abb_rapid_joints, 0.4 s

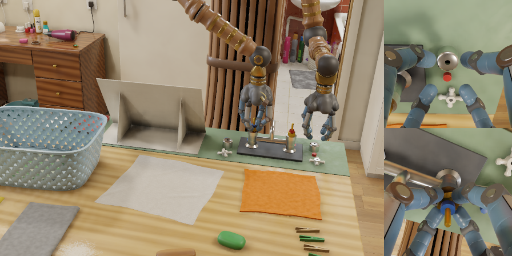R joints -7 68 -118 74 73 -59 -162, 521 192 104, 0 0 -100, -29 -96 0, 25, tips 0 -22 179, 20 1 178, 0 23 179, -21 0 178. L joints -50 -17 62 104 15 -96 -48, 446 433 79, 0 0 -100, -79 61 0, 53, tips 0 37 178, 36 0 178, 0 -36 179, -37 0 179. Torso joints 619. Base. Camera 2168 461 899, -85 -27 -44, -32 95 2
T_ROB_R: MoveAbsJ [-6.6,68.4,-118.1,74.5,73.4,-58.5,-161.6], vmax, fine, tool0;
T_ROB_R: g_MoveTo 24.8;
T_ROB_R: Set_thumb [0.0,-21.9,179.4];
T_ROB_R: Set_index [19.9,0.6,178.3];
T_ROB_R: Set_middle [0.4,22.5,179.2];
T_ROB_R: Set_ring [-21.3,0.0,178.3];
T_ROB_L: MoveAbsJ [-49.6,-17.0,62.1,104.0,15.1,-95.6,-47.7], vmax, fine, tool0;
T_ROB_L: g_MoveTo 53.4;
T_ROB_L: Set_thumb [0.0,36.5,178.4];
T_ROB_L: Set_index [36.4,0.5,178.4];
T_ROB_L: Set_middle [-0.2,-36.4,179.0];
T_ROB_L: Set_ring [-37.1,0.0,179.2];
Set_torso [618.9];
Set_base [0.0,0.0,0.0];

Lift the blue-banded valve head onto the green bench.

T_ROB_R: MoveAbsJ [-9.1,72.2,-123.3,74.5,78.7,-54.1,-170.7], vmax, fine, tool0;
T_ROB_R: g_MoveTo 9.9;
T_ROB_R: Set_thumb [0.0,-1.4,168.4];
T_ROB_R: Set_index [-5.0,-4.0,162.4];
T_ROB_R: Set_middle [-1.0,-4.7,163.1];
T_ROB_R: Set_ring [3.7,3.4,163.2];
T_ROB_L: MoveAbsJ [-49.6,-16.9,62.2,103.8,15.1,-95.5,-47.7], vmax, fine, tool0;
T_ROB_L: g_MoveTo 54.0;
T_ROB_L: Set_thumb [0.0,37.1,178.4];
T_ROB_L: Set_index [36.5,0.5,178.3];
T_ROB_L: Set_middle [-0.2,-37.5,179.0];
T_ROB_L: Set_ring [-36.9,-0.1,179.2];
